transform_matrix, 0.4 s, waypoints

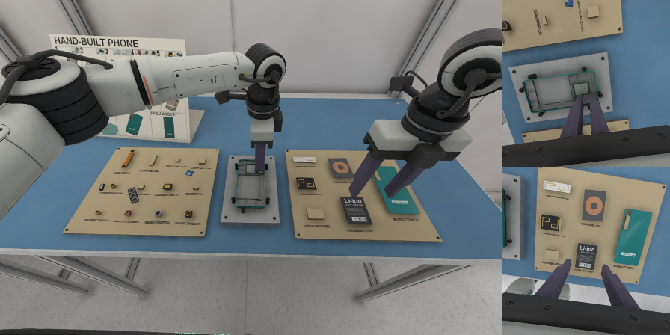R 400 -248 99, 0 1 -100, 1 -100 -1, 66. L 518 -7 43, 0 0 -100, 100 1 0, 13. Base. Head 2 50. Camera 147 3 459, 65 2 -76, 3 -100 0
right matrix: 1.000 0.013 -0.002 0.400 0.013 -1.000 0.006 -0.248 -0.002 -0.006 -1.000 0.099; gripper: 0.066
left matrix: -0.012 1.000 -0.002 0.518 1.000 0.012 0.000 -0.007 0.000 -0.002 -1.000 0.043; gripper: 0.013
base: 0.000 0.000 0.000
head: 0.035 0.865

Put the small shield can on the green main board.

right matrix: 1.000 0.013 -0.002 0.400 0.014 -1.000 0.006 -0.248 -0.002 -0.006 -1.000 0.099
left matrix: -0.012 1.000 -0.001 0.518 1.000 0.012 0.001 -0.007 0.001 -0.001 -1.000 0.043; gripper: 0.028
